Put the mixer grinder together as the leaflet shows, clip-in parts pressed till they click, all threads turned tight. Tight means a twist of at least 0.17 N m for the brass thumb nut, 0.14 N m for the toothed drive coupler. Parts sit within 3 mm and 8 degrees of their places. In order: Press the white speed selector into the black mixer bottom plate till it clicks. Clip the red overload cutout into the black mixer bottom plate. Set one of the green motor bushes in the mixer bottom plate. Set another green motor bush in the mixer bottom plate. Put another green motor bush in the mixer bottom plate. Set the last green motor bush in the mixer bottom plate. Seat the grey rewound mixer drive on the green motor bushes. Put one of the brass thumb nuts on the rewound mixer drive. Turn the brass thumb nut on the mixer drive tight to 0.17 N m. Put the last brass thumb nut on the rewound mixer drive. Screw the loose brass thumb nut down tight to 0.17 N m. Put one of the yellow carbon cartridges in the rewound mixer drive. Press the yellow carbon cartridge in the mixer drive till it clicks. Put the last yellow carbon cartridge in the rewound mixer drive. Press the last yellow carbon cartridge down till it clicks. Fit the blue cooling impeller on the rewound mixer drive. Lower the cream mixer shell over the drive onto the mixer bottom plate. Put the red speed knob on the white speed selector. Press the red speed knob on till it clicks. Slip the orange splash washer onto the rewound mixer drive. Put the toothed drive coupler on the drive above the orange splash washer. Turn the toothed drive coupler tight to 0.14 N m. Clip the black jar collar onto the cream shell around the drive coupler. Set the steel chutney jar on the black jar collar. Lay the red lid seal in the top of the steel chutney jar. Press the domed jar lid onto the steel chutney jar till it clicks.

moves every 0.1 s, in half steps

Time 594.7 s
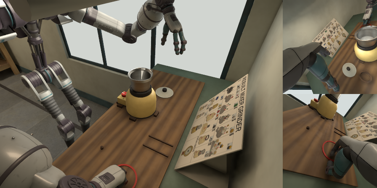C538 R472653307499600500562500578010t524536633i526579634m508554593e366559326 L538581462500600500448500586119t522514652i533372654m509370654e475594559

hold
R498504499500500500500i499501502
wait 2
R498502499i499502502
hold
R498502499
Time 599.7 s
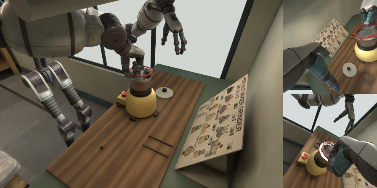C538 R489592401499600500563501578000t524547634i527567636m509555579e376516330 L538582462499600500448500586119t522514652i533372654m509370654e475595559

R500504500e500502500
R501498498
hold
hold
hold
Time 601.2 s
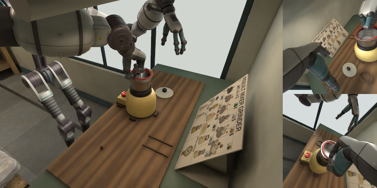C538 R488595401492600497562508578000t524547634i527567636m509555579e380515332 L538582462499600500448500586119t522514652i533372654m509370654e475594559

R500506500506500497500
R500506500505500496500
hold
hold
hold
hold
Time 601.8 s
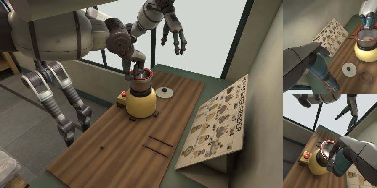C538 R488595401494600500562504578000t524546634i529567636m509556578e379518331 L538582462499600500448500586119t522514652i533372654m509370654e475594559

hold
Rt500503499i500497498
Rt499500500i500499500
Rt500499500i500501500
hold
Rt500498500i500502500
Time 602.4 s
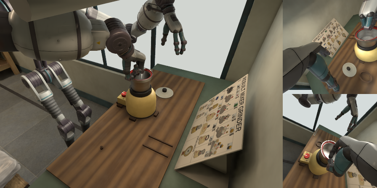C538 R488595401494600500562504578000t524546634i529567636m509556578e379518331 L538582462499600500448500586119t522514652i533372654m509370654e475594559

Rt500498500i500502500
Rt500494500i499505500m500500501
Rt501491500i499508500m500499506
Rt500491500i498507500m500500507
Rt500496500m500500507
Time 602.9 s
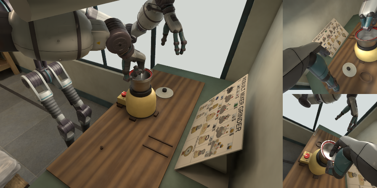C538 R488596401494600500562504578008t525537634i527575636m509555583e379518331 L538582462499600500448500586119t522514652i533372654m509370654e475594559

Rt500501500m500500507
Rt500504500m500499506
R498498499m500499505
R500492500m500500502
R500480500m500500502e497486501
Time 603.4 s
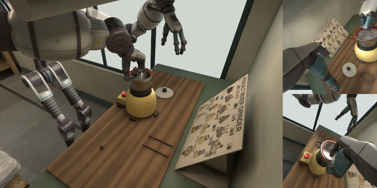C538 R488595401494600500562504578006t524540634i526577636m509555592e379518331 L538582462499600500448500586119t522514652i533372654m509370654e475594559

R500470500e497482501
R500458500e495478502
R500448500e495478502
R502452501e496478503
R500480500e499490502
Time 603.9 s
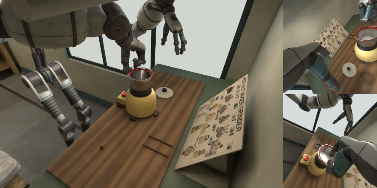C538 R488584401494600500562504578005t524540634i526577636m509554593e378512331 L538582462499600500448500586119t522514652i533372654m509370654e475595559

hold
hold
hold
hold
hold
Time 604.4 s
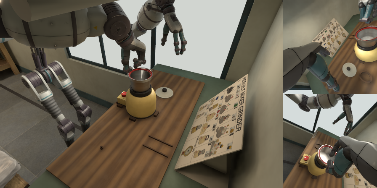C538 R489584401494600500562504578005t524540634i526577636m509554593e378512331 L538582462499600500448500586119t522514652i533372654m509370654e475595559

R486496483500506500500 L496502491t500499500i500502500m500502500
R473494462501512498500 L492506482500498500500t500495501i500505500m500506500
R458492435501520498500e428490469 L489512475t500492501i500508500m500509500
R446496420499526497500e411486466 L486518472500496500500t500490501i501506499m500511500
R437498408499536497500e393480466 L486528472t500490500i501505498m500511500
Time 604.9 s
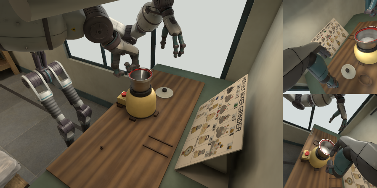C538 R480583388495600500574503567005t524540634i526577636m509555593e365510326 L536584457499600500447500585101t522504653i534383655m509381654e474596557

R434500406500544496500e385484468 L487536474500496500500t500490500i500505499m500511500
R431500402500548496500e382488473 L489548478501494498500t499490500i500507500m500510500
R435498404497546496500e385488480 L489554478501494498500t499489500i500509500m500511500
R440496411497538496500e402496487 L493554480498492499500t500488500i500511500m500511500
R446500424498528499500e416502490 L492562482500492500500t500489500i500511500m500511500
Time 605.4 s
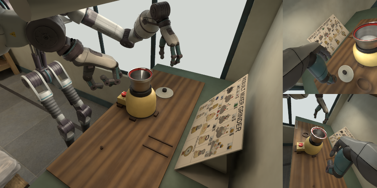C538 R464583365499600501593501536005t524540634i526577636m509554593e337507320 L533597451500600499442500582070t521487653i534396655m509398654e471602555

R460502441498520499500 L493564484500492500500t500490500i500511500m500511500
R473498455498514499500 L494560485501492498500t500491500i500511500m500511500
R486502476 L496564491500492500500t500491500i500505500m500505500
L498562492500492500500t500498500i500505500m500504500
L498558495500494500500t500498500i500504500
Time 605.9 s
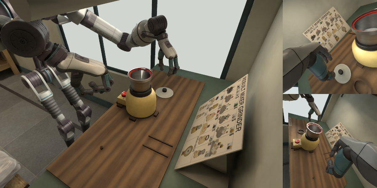C538 R459583357500600501596500528005t524540634i526577636m509554593e326509318 L532611448500600500437500578047t521476653i534407655m509409654e465610555

L497556496500494500500t500498500i500503500
L497548496t501482497i499509498m500508498
R498500499 L497544496499496497500t500498500i500501500m501500500
L499536497
L498534499m500496501
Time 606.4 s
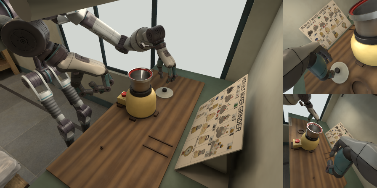C538 R459583357500600500596500528005t524540634i526577636m509554593e326509318 L532624447500600500434501575040t521472653i533412655m510411654e461615556

L500526500
L500520500
L500512500
hold
L500502500
hold
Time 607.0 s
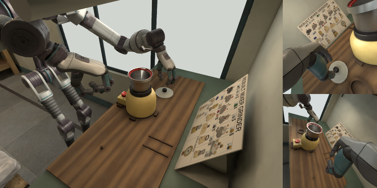C538 R459583357500600500596500528005t524540634i526577636m509555593e326509318 L532627447501600499434501575042t521473653i533411655m509411654e459616557

hold
L501530498501500503500
L502558497
L499570497
L500556500
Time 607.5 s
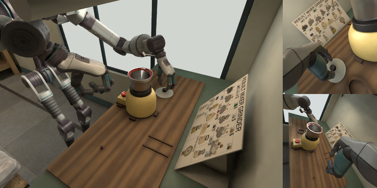C538 R459583357500600500596500528005t524540634i526577636m509554593e326509318 L532637447499600500434499575042t521473653i534411655m509411654e457618557

L500542500
L498530499
hold
L500506500
hold
hold
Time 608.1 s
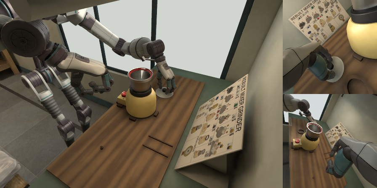C538 R459583357500600500596500528005t524540634i526577636m509554593e326509318 L532642447499600500434500575042t521473653i534411655m509411654e454620557

Li500499500
Lt500495500i500504500m500503500
Lt500494500i500506500m500504500
Lm500504500
Lt500496500i500506500m500504500
Lt500496500i500507499m500504500
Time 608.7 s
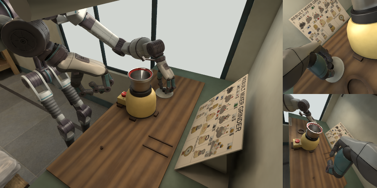C538 R459583357500600500596500528005t524540634i526577636m509554593e326509318 L532642447500600500434500575031t521467653i534416655m509415654e454620557

Lt500496500i500507499m500504500
Lt500496500i500507499m500504500
Lt500496500m500504500
Lt500501500i500505500m500504500
Lt500501500i499501500m500501500
Lt501491498i499504499m500503499
Lt502482495i498508497m500507497
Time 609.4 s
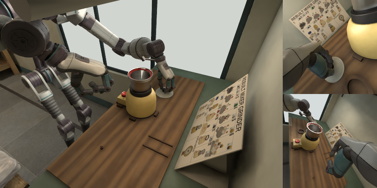C538 R459583357500600501596500528005t524540634i526577636m509554593e326509318 L532642447500600499434500575020t522463653i534422655m509421654e454620557

Lt502476492i498512496m499510495
Lm499510496
L499492502t502478493i498512496m499510496
L500474500
L500446500
L501422498
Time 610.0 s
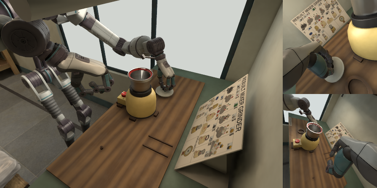C538 R459583357500600500596500528005t524540634i526577636m509554593e326509318 L532638447499600500434500575018t521461653i533423654m508422654e456619557

L500400500
L502386501
L499376497
L495376493
L486378483
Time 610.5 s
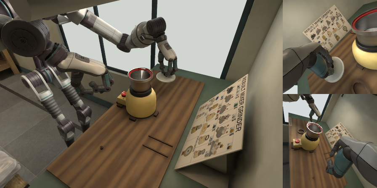C538 R459583357500600500596500528005t524540634i526577636m509554593e326509318 L532610447500600500434500575018t521461653i533423654m508422654e466610553

L474380472
L461388460
L447400447
L437416437
L426434427
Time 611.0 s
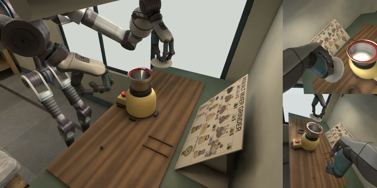C538 R459583357499600500596500528005t524540634i526577636m509554593e326509318 L521583436500600500434500575018t521461653i533423654m508422654e475600540

L420456418
L414478413e513484432
L417494419e514478450
L425504429499498502500e507486454
L443514445499498502500
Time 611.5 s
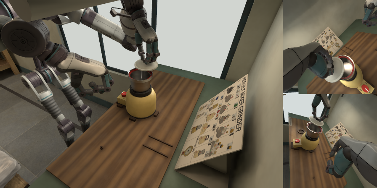C538 R459583357499600500596500528005t524540634i526577636m509554593e326509318 L501577416499600500434500575018t521461653i533423654m508422654e479596524

L465526464
L482526483
L494518494
hold
hold
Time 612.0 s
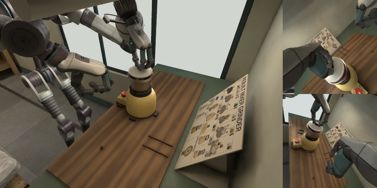C538 R459583357500600500596500528005t524540634i526577636m509554593e326509318 L496582411499600500434499575018t521461653i533423654m508422654e477599520

hold
L498506499t501479493
L496510500499500497500
L497514501
L500514500501500498500
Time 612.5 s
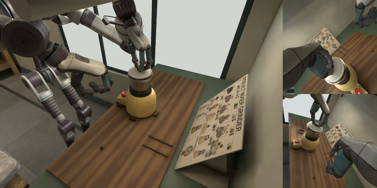C538 R459583357500600501596500528005t524540634i526577636m509554593e326509318 L495584411500600500434500575018t521461653i533423654m508422654e476600521

L502514501
L500510500
L500506500
hold
hold
L500504500t504466487i498517494m499516493
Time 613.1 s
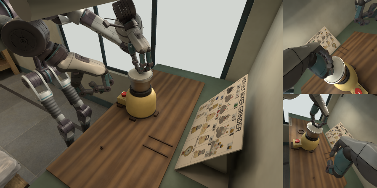C538 R459583357500600500596500528005t524540634i526577636m509554593e326509318 L495586411500600500434500575018t521461653i533423654m508422654e476601522

L500508500t506455479i497523491m499522490
L500514500t506454478i496524490m499522489
L500520500m499523489
L500528500
L502536501t508454477
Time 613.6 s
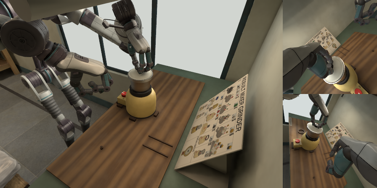C538 R458583357500600500596500528005t524540634i526577636m509554593e326509318 L495586411501600499434502575016t519460652i533424654m507422654e475602523

L502542501
L503548499
L503548499
hold
hold
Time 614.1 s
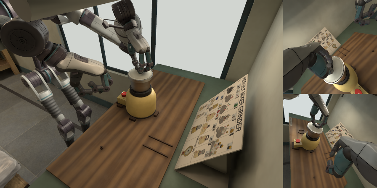C538 R458583357500600500596500528005t524540634i526577636m509554593e327510318 L495586411501600498434503575016t520459652i533424654m507422654e475602523

hold
hold
L503538499
L503526499
L503514499
L503506499
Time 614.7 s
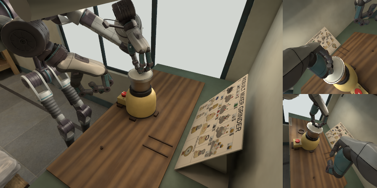C538 R459583357500600500596500528005t524540634i526577636m509554593e326510318 L495586411501600499434501575016t520459652i533424654m507422654e475602523

L503504499
hold
L502504501
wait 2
Lt503475491i499512496m501512495
Lt499500500i500501500m500501500
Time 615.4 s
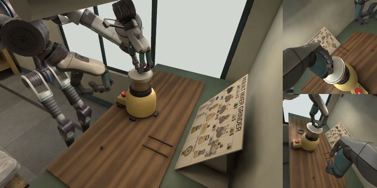C538 R459583357500600500596500528005t524540634i526577636m509554593e326509318 L495586411500600500434501575017t520460653i533424654m507422654e475601522

Lt500501500i500499500m500499500
hold
Lt500499500i499499500m500499500
Lt500500499i499499500
Lt500504499i499495500m499495500
Lt501510500i500489500m501490500
Lt501510500i501487500m502487500
